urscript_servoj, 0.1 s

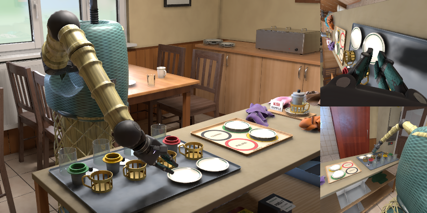R joints 117 14 11 74 34 -59 -32, 890 -136 80, -6 72 -69, 5 -69 -72, 16. Torso joints 619. Base. Camera 1912 -858 669, -79 54 -29, 56 83 -1
servoj([2.0502, 0.2511, 0.1940, 1.2885, 0.5971, -1.0302, -0.5670])
rq_move(219)
set_torso([0.619])
set_base([0.000, 0.000, 0.0000])

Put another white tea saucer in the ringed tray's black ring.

servoj([2.0227, 0.2631, 0.1918, 1.2668, 0.5891, -1.0351, -0.5813])
set_base([0.000, 0.000, -0.0003])
